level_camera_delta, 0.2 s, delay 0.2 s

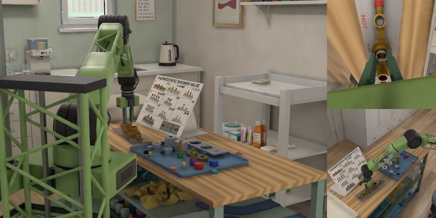R -184 571 2432, 0 100 0, 83 0 55, 26. Base. Camera 628, 0 20 98, 100 0 0

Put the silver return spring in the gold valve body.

R500501500500500500515 B500500500
